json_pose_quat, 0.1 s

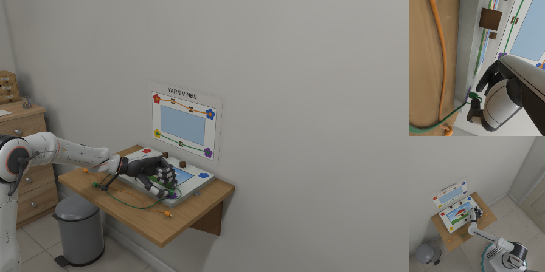R 659 -11 44, 16 -88 -44, 99 17 0, 7, tips 24 46 155, 25 88 157, 9 61 103, -14 56 90, -31 56 83. Base. Camera -66 -666 690, 75 54 -39, 60 -80 4
{"arm": {"position": [0.659, -0.011, 0.044], "rotation": [0.406, 0.546, 0.649, -0.340], "gripper": 0.007, "thumb": [0.024, 0.046, 0.155], "index": [0.025, 0.088, 0.157], "middle": [0.009, 0.061, 0.103], "ring": [-0.014, 0.056, 0.090], "little": [-0.031, 0.056, 0.083]}, "base": [0.000, 0.000, 0.000]}

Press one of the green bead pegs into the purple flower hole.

{"arm": {"position": [0.659, -0.012, 0.053], "middle": [0.009, 0.062, 0.105], "ring": [-0.014, 0.056, 0.093], "little": [-0.030, 0.056, 0.084]}}
